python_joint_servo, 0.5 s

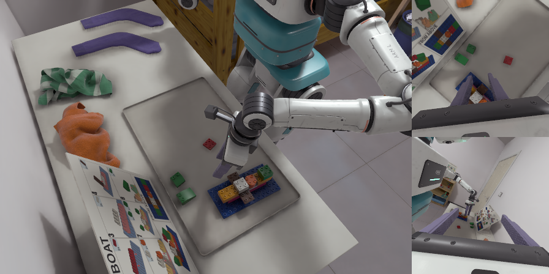R joints 21 26 34 125 -63 98 -47, 347 -195 396, 21 97 -7, 91 -17 38, 128. L joints 76 77 -84 114 -94 69 -4, 437 329 100, 19 -18 -96, -64 -77 2, 46. Torso joints 337. Base. Camera 668 667 814, -28 -50 -82, -88 48 0
right.servo_j([0.363, 0.447, 0.585, 2.181, -1.093, 1.710, -0.814])
right.gripper.move(0.128)
left.servo_j([1.321, 1.344, -1.459, 1.982, -1.638, 1.208, -0.065])
left.gripper.move(0.046)
torso.move(0.337)
base.move(0.000, 0.000, 0.000)

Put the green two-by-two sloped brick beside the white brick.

right.servo_j([0.360, 0.444, 0.586, 2.181, -1.093, 1.712, -0.817])
left.servo_j([1.294, 1.115, -1.425, 1.684, -1.528, 1.216, -0.519])
